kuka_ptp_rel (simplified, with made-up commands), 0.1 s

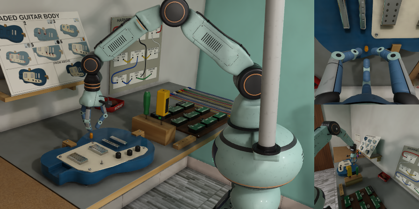R joints -11 41 85 -2 47 -22, 552 115 54, 0 0 -100, 82 57 0, 25, tips 0 -21 147, 18 10 147, -18 10 146. Torso joints 290. Base. Camera 53 1299 626, 19 -92 -34, -97 -23 7

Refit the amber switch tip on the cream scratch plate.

; hold
